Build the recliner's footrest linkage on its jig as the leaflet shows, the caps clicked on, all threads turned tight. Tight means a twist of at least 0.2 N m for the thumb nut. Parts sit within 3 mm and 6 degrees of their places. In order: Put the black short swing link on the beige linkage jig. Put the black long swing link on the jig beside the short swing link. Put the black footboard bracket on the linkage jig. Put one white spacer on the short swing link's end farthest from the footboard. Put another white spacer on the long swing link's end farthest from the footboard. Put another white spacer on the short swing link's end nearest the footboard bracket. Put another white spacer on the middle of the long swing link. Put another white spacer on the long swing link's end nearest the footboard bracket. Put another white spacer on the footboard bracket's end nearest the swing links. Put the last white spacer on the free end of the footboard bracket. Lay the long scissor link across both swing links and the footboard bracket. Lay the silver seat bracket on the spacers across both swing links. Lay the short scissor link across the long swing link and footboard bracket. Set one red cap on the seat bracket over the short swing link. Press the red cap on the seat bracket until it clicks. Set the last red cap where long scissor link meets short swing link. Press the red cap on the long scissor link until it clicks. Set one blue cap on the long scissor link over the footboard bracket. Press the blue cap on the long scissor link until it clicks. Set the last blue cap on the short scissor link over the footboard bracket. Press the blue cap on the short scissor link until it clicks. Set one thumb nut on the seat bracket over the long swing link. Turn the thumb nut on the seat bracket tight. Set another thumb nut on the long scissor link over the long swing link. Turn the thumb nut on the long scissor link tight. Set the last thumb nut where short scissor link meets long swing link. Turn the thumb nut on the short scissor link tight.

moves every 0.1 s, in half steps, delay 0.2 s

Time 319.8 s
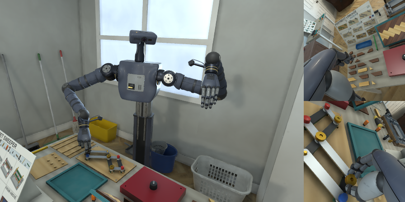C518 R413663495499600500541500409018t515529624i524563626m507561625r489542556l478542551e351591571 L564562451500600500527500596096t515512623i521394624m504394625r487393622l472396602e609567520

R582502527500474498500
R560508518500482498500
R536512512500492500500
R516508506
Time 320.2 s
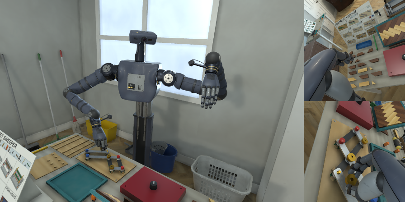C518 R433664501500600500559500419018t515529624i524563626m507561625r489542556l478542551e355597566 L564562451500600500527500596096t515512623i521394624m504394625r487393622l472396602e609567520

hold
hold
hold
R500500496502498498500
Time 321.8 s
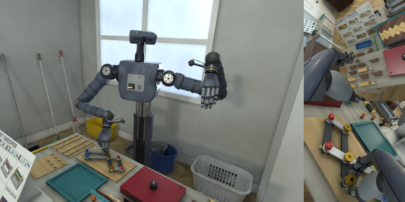C518 R436667501501600500471501404018t515528624i524562626m506561625r489542556l478542551e377621574 L564562451500600500527500596096t515512623i521394624m504394625r487393622l472396602e609567520

hold
hold
hold
Rt502507498i499496499m500498499
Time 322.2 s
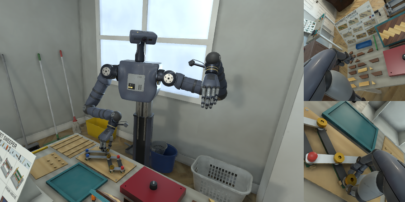C518 R436667502501600500445500416018t514528624i524562626m506561625r489542556l478542551e386626573 L564562451500600500527500596096t515512623i521394624m504394625r487393622l472396602e609567520

Rt499500500i500499500m500500501
Rt500499500i500502500m500502500
Rt500498500i500503500m500503500
Rt500497500i500504500m500504500
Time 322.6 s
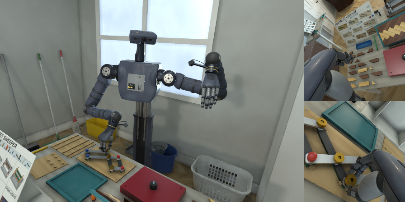C518 R436667501500600500445500416021t514527624i524563626m507562625r489542556l478542551e386626573 L564562451500600500527500596096t515512623i521394624m504394625r487393622l472396602e609567520

Rt500495500i500507500m500507500r500499502l500499501
Rt501497500i500505500r500498506l501497503
Rt501500500r500500505l500499504
Ri499500500r500500503l501499503
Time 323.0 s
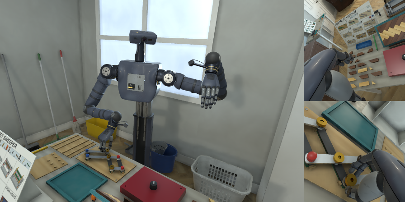C518 R436667501500600500445500416032t514522624i524570626m507569625r490541560l478540553e386626573 L564562451500600500527500596096t515512623i521394624m504394625r487393622l472396602e609567520

Rr500500502l501499505
R504500508r500500502
R514498518r500500502l500500504
R504498530r500500502
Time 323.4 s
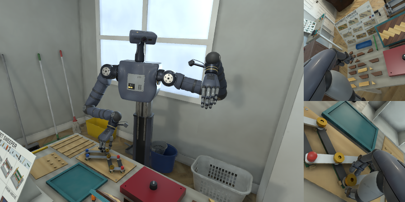C518 R436667502500600500445500416031t515524624i523570626m507569625r490541562l479539558e386626573 L564562451500600500527500596096t515512623i521394624m504394625r487393622l472396602e609567520

R476500540r500500502
R460500522i500495499
R458500476i499491498r500499501l501500500
R480500448r500499501e496498464
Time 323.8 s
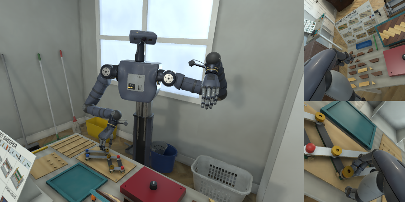C518 R431667507501600500445500416031t515524624i524570626m507570625r490541565l478539560e382624579 L564562451500600500527500596096t515512623i521394624m504394625r487393622l472396602e609567520

R518500454i499500500e520512458
R540500466i500501500e538518462
R542500466e540516462
R548498482t511504500
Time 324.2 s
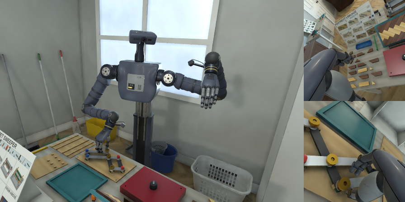C518 R433668499500600501445501416034t506520624i523569625m507570625r490540566l479539560e385626571 L564562451500600500528500596096t515512623i521394624m504394625r487393622l472396602e609567520

R556498514t513511500
R534502540t505506499
R488500544t499501500i501500501
R450500544
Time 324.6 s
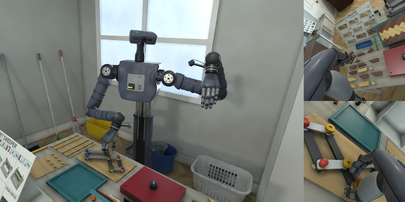C518 R443667501501600500445500416031t518525624i524569625m507571626r490540566l479539559e392629570 L565562450500600500527500596096t515512623i521394624m504394625r487393622l472396602e609567520

R438502550e440470546
R446502526i499498499m498492498
R458502478i498491498
R484500448i499497499m500499500
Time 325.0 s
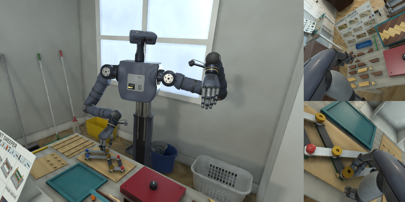C518 R432667507501600500445500416032t515524624i524572626m506570625r490540566l479539559e381624578 L564562451500600500527500596096t515512623i521394624m504394625r487393622l472396602e609567520

R520500454m501501500
R538500464i500501500
R542500466e538516458
R546498482t509506500
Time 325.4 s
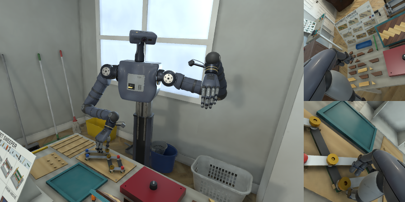C518 R433668499500600501445501416036t507519624i524569625m507570625r490540566l479539559e385626572 L564562451500600500528500596096t515512623i521394624m504394625r487393622l472396602e609567520

R554500514t510511500
R534502540t503505499
R488500546t500501500
R450500544t498499500
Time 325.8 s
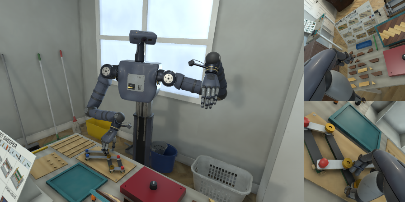C518 R443668500500600500445500416030t517525624i523570625m507570625r490540566l479539559e392629570 L564562450500600500527500596096t515512623i521394624m504394625r487393622l472396602e609567520

R440502548m498495499e442470546
R446502526i499497500m498491499e452472526
R458502478i498491499m499497500e472484492
R484500448i499496500m501500500e500498466
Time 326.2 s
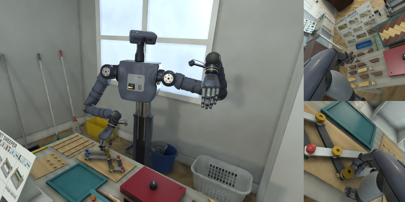C518 R431668507501600500445500416031t515524624i524571625m506569625r490540566l479539559e381624578 L564562451500600500527500596096t515512623i521394624m504394625r487393622l472396602e609567520

R520500454i500499500m500501500
R538500466i500501500m500501500
R542498466
R548498482t510505500
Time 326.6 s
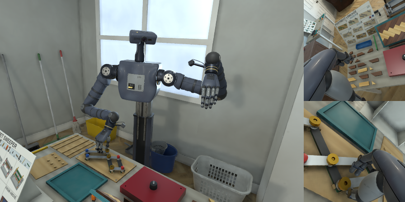C518 R434668498500600501445501416038t506516624i523569625m506570625r490540566l479539559e384625571 L564562451500600500528500596096t515512623i521394624m504394625r487393622l472396602e609567520

R556500514t511511500
R532502540t504506500e514510514
R486500544t500501500e474492530
R450500544t498499500e450478542
